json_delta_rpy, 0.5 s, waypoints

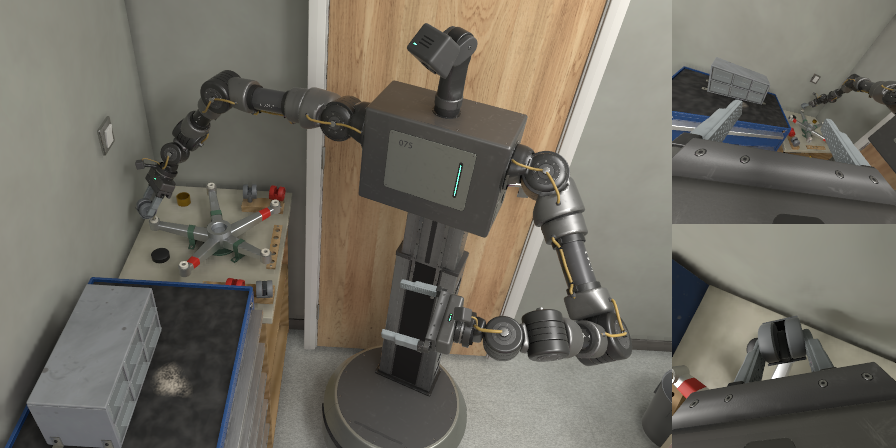R 213 -875 150, 49 -28 -82, -49 -87 0, 48. L 518 86 482, 7 -100 -7, -97 -8 23, 110. Base. Camera 1289 293 1360, -70 -32 -64, -45 89 4

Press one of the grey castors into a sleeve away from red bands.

{"right": {"position": {"x": -0.3, "y": 0.6, "z": -29.7}, "rotation": {"roll": -0.1, "pitch": 0.0, "yaw": 0.0}, "grip": 0.35}, "left": {"position": {"x": 0.1, "y": 0.1, "z": -0.1}}}
